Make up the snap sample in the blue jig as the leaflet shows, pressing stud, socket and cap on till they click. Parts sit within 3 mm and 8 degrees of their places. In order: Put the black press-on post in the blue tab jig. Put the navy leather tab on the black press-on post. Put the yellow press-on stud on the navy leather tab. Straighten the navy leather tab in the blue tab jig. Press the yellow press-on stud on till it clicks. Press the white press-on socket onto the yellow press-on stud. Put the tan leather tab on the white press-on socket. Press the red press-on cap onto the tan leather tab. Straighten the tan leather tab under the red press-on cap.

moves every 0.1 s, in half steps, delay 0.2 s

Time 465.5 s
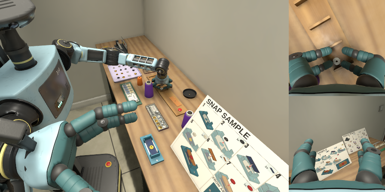C541 R492552280600507504502522403112t519434631i519566631m481566631r481434631e427621259 L521672467504593535599500489017t519517608i519483607m481484608r481517608e446615471

Lt500496501i500503501m500504501r500497501
Li500503502r500497502
Lt500496501i500504501m500504501r500496501
Lt500495501i500504501m500504501r500496501
Lt500495500i500505500m500505500r500495500
Lt500495500i500505500m500499500r500499500
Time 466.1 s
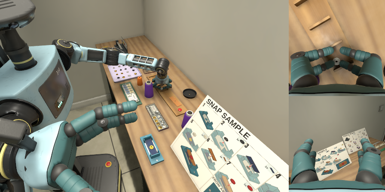C541 R492552280600507504502522403112t519434631i519566631m481566631r481434631e427621259 L521672467504593535599500489009t519513609i519487609m481488609r481513609e446615471

Lt500495499i500505500m500499499r500500499
Lt500496500i500505500
L498498501t500500499i500501499m500504498r500497498
L497490499t500499498i500502498m500505498r500495498
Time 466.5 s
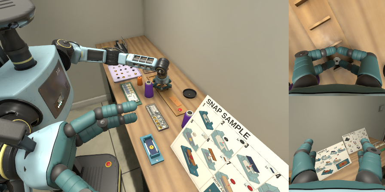C541 R492552280600507504502522403112t519434631i519566631m481566631r481434631e427621259 L521671467504594535599500489000t519507609i519492609m481488610r481512610e446615471

L497480499
L498472501t500498499
L498476501m500505498
L498484501t500499500
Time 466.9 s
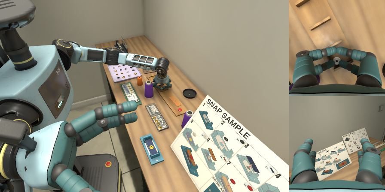C541 R492552280600507504502522403112t519434631i519566631m481566631r481434631e427621259 L521670466504594535599500489000t519506608i519493609m481488609r481512610e446615471

hold
hold
hold
L504484495499506498500
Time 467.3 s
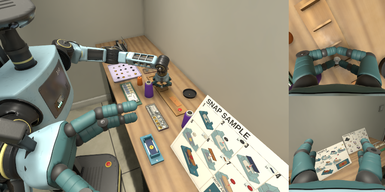C541 R492552280600507504502522403112t519434631i519566631m481566631r481434631e427621259 L521667467504594535599500489000t519506609i519493609m481488610r481512610e446614472

L511470491496514498500
L522462483491526494500
L532464476488534493500
L536466471486540493500
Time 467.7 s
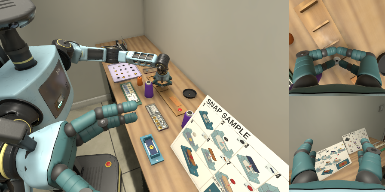C541 R492552280600507503502522403112t519434631i519566631m481566631r481434631e427621259 L523664466506594534599499484000t519506609i519493609m481488610r481512610e446613472

L539464468486544493500
L534464461487544492500
L529466457489546490500
L523466451491546489500
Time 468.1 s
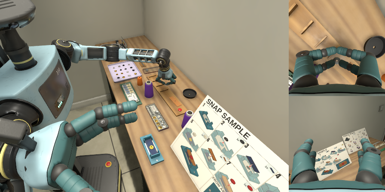C541 R492552280600507504502522403112t519434631i519566631m481566631r481434631e427621259 L529658460517596524592493461000t519506609i519493609m481488610r481512610e447611472

L517466446493546490500
L511468440496546491500
L507470433498546489500
L502470430499546491500
